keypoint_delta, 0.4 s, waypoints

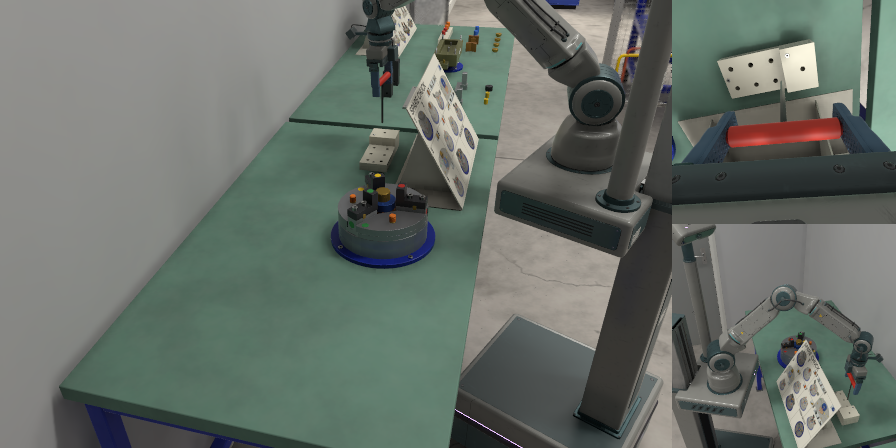R 108 627 1661, 5 100 -1, 39 -1 92, 95. Base. Camera 1679, -2 55 84, 100 4 0

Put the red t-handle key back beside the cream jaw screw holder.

R510541535516499506485499496 B500500500
